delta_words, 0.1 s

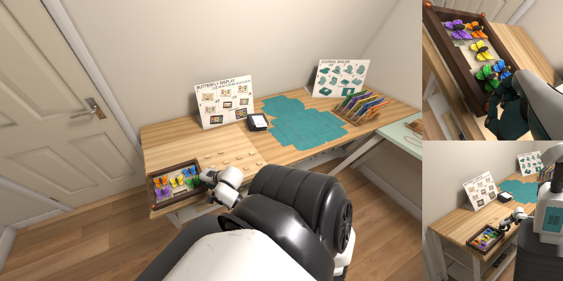R -23 685 306, -3 100 2, -79 -4 62, 0, tips 18 39 106, 20 50 107, 7 44 72, -10 40 64, -22 39 58. Base. Head -46 49. Camera 739, 0 75 66, 100 0 0

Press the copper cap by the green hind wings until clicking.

R down 3 near 1t500506498i500496498m500500499r500500499l501500499 B500500500
